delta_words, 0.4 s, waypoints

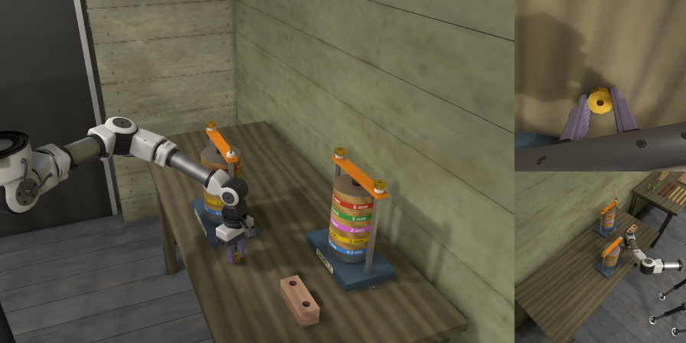R -64 898 1095, 1 100 -1, -69 -1 -73, 29. Base. Camera 1673, 0 49 87, 100 0 0

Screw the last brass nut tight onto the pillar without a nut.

R up 19 close 29 B500500500
